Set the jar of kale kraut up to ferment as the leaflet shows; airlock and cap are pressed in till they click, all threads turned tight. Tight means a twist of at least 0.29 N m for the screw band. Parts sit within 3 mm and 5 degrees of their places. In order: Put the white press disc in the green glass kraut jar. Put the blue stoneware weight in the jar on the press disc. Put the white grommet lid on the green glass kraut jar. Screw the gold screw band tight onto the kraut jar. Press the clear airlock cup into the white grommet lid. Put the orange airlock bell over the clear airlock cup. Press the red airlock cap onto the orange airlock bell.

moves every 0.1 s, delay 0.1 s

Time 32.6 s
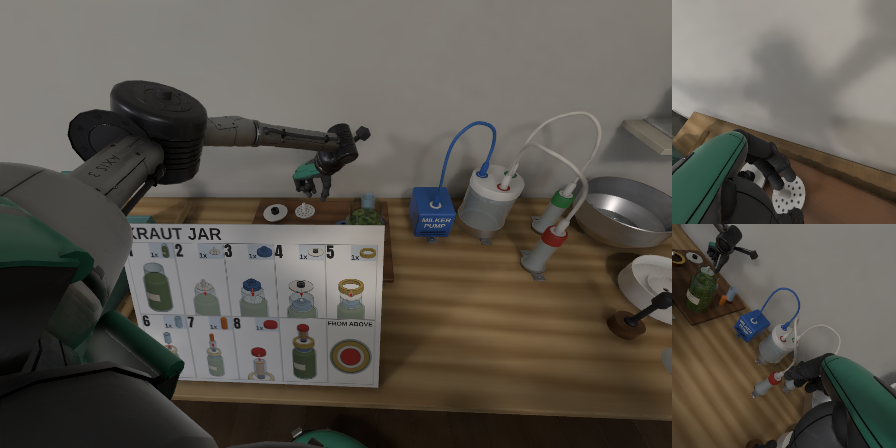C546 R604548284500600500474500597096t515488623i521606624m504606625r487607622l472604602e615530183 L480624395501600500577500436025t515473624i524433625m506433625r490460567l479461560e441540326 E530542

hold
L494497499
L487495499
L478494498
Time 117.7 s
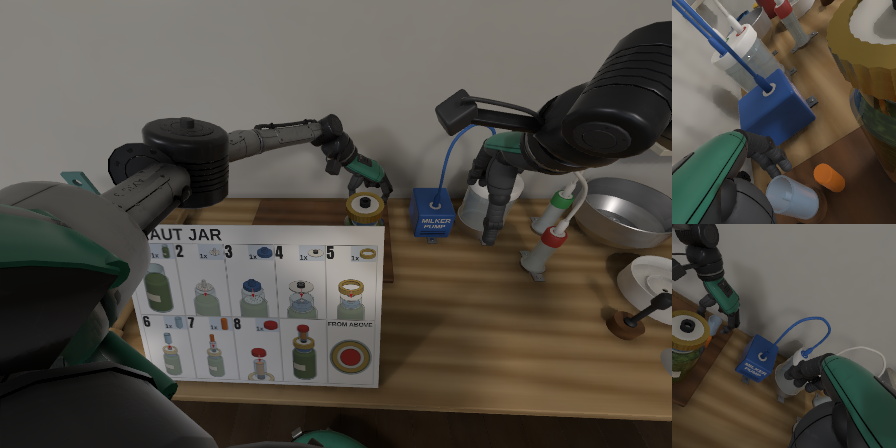C546 R544569321500600501519499598096t515488623i521606624m504606625r487607621l472604602e602541241 L514624388500600500400500501051t515486624i524420625m506420625r490460566l479461560e447550325 E530542

Lt500495500i500505500m500505500
Lt500496500i500504500m500505500
Li500504500m500505500
Lt500497500i500504500m500505500
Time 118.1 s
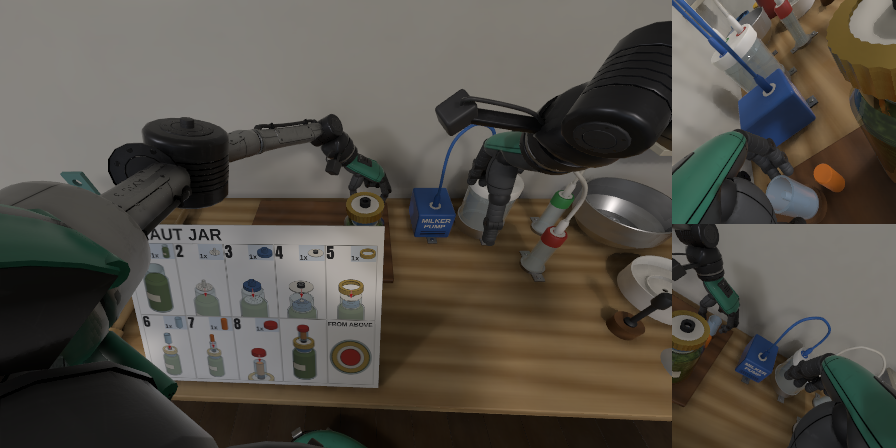C546 R544569321500600501519499598096t515488623i521606624m504606625r487607621l472604602e602541241 L514624388500600500400500501038t515481624i524426625m506427625r490460566l479461560e447550325 E530542

Lt500497500i500504500m500505500
Lt500497500i500504500m500505500
Lt500497500i500504500m500505500
Lt500501500i500504500m500500499
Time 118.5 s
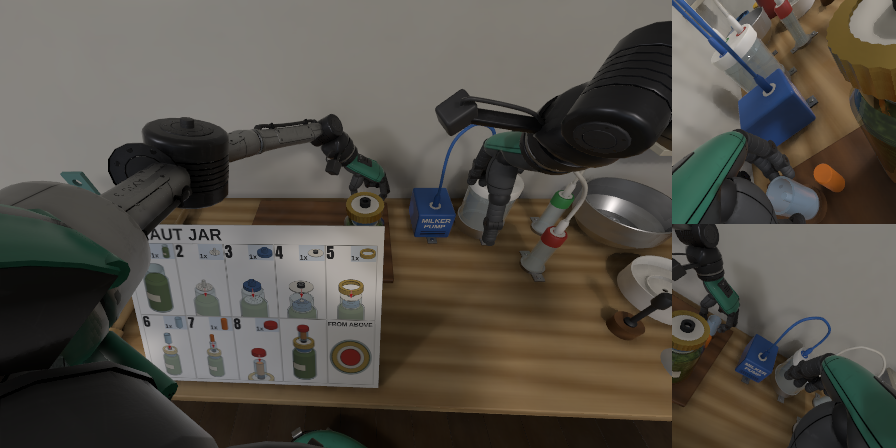C546 R544569321500600501519499598096t515488623i521606624m504606625r487607621l472604602e602541241 L514624388500600500400500501031t515478624i524431625m506432626r490460566l479461560e447550325 E530542

Li500504500m500499499
Lt500499500i500499500m500501499
Lt501488498i499503499m500507499r500500498l500500499
Lt501482497i499506499m500509498r500500497l500500497
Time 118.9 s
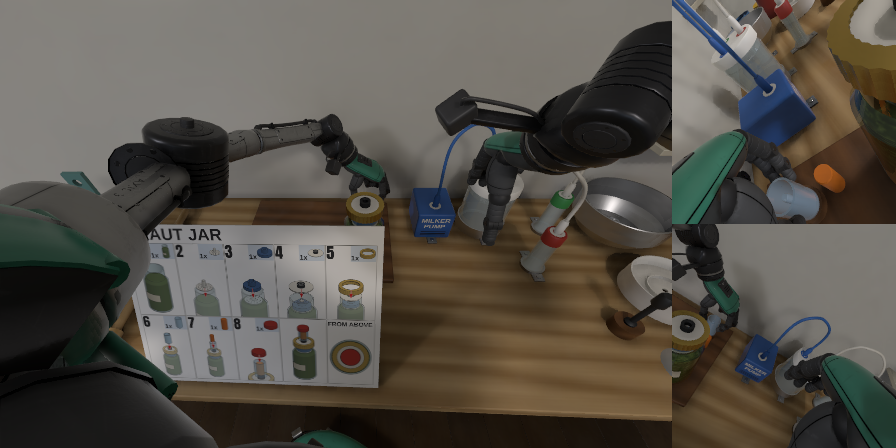C546 R544569321500600501519499598096t515488623i521606624m504606625r487607621l472604602e602541241 L514624388500600500400500501031t515479624i524433625m506432625r490460566l479461560e447550325 E530542

Li499507498l501500497
Lt501483496i499508498m500510496r500500497
Li499509497r500500497l501499498
Lt501482495m499511496l501500498
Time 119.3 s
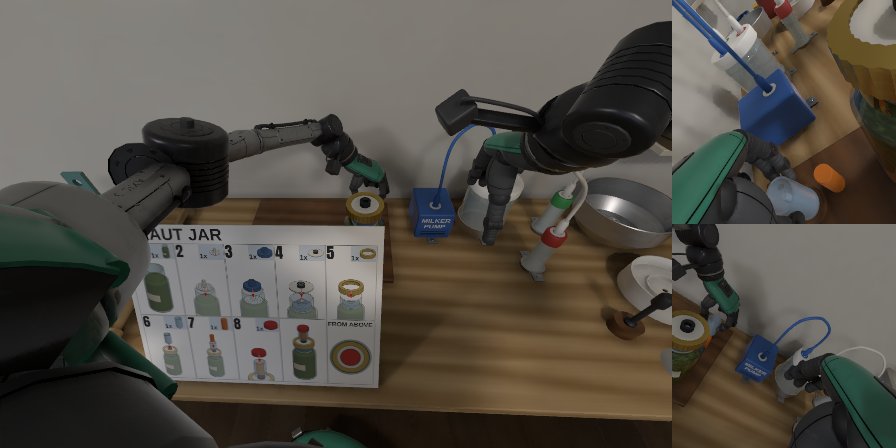C546 R544569321500600501519499598096t515488623i521606624m504606625r487607621l472604602e602541241 L514624388500600500400500501027t515476624i524434625m506433625r490460563l479461557e447550325 E530542

Li499508498r500500497l500500498
Lr500500497l500500498
hold
Lr500499497l500499498
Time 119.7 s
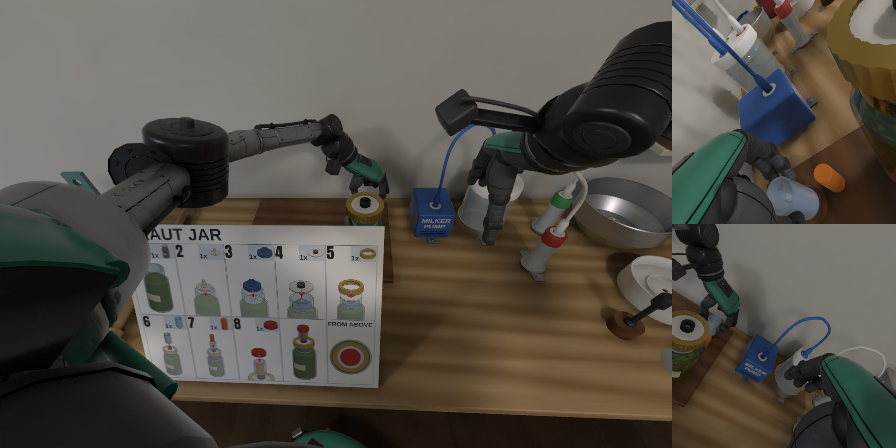C546 R544569321500600501519499598096t515488623i521606624m504606625r487607621l472604602e602541241 L514624388500600500400500501027t515476624i524434625m505433625r490460559l479460554e447550325 E530542

Lt501481495i498509498l500499498
hold
Lt501480494i499510497r499499499l500499499
Li499510497m500512495l500499499
Lt501479494r500499499
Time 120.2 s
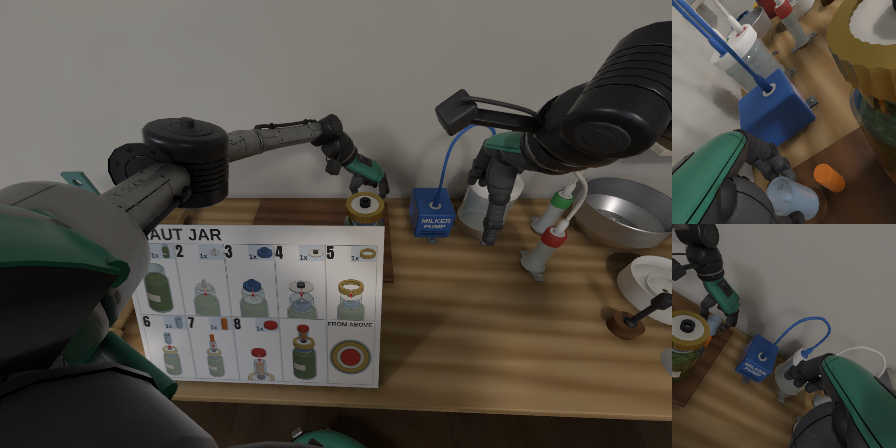C546 R544569321500600501519499598096t515488623i521606624m504606625r487607621l472604602e602541241 L514624388500600500400500501027t515476624i524434625m505433625r490459557l478459552e447550325 E530542

Lr500498499
Lt502478494
Li498510497m500512495
Lt502477493m500513495
L500498500
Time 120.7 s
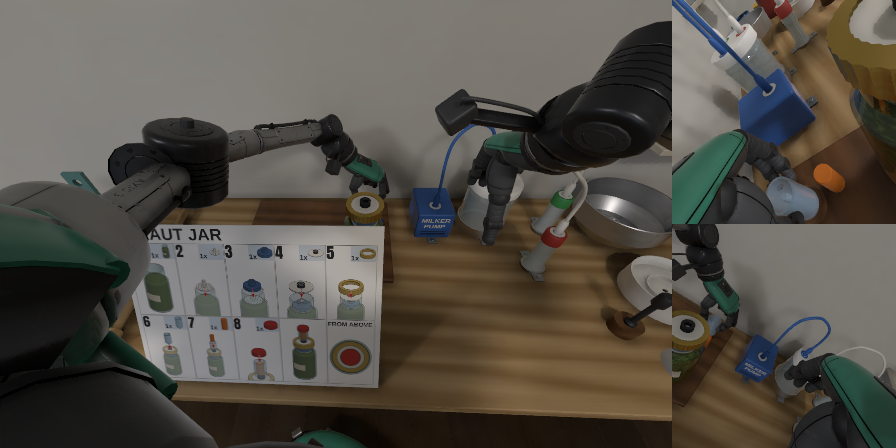C546 R544569321500600501519499598096t515488623i521606624m504606625r487607621l472604602e602541241 L514624388500600500400500501027t515476624i523434625m505434625r490457556l478458551e447550325 E530542

L500494500t502476493i499511497
L500489500
L500481500
L500471500e490482503
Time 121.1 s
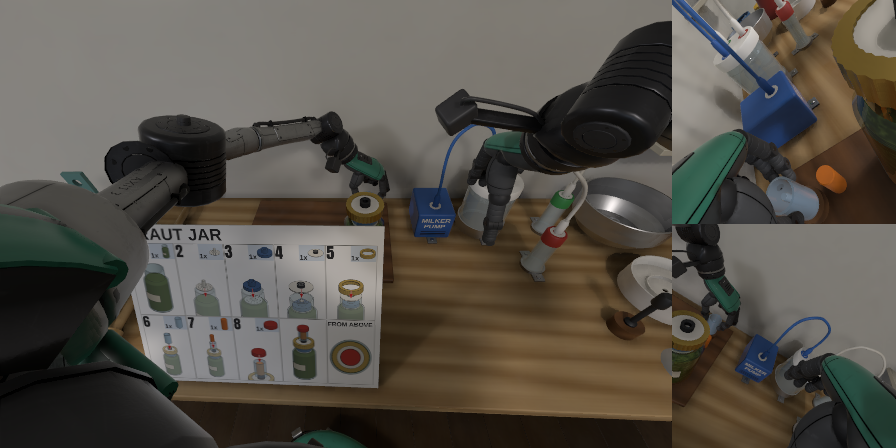C546 R544569321500600501519499598096t515488623i521606624m504606625r487607621l472604602e602541241 L514622388500600500400500501027t515476624i524434625m505434625r490457556l478458551e446549325 E530542

L500461500e488477503
L500454500e488475502
L500448498e486474500
L499445494499500500500e484474499
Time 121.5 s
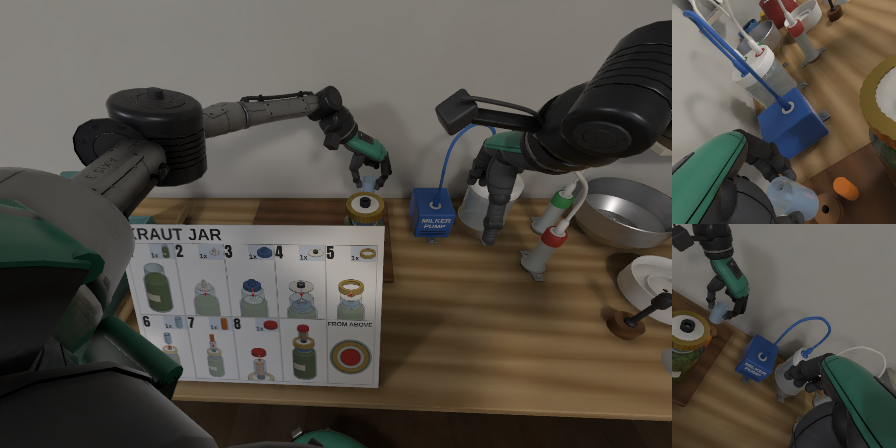C546 R544569321500600501519499598096t515488623i521606624m504606625r487607621l472604602e602541241 L514604388500600501400500501027t515476624i524434625m505434625r490457556l478458551e439537326 E530542

L498446486e479475497
L497450478e472477493
L494457467500499499500e465479491
L492467458e462483488
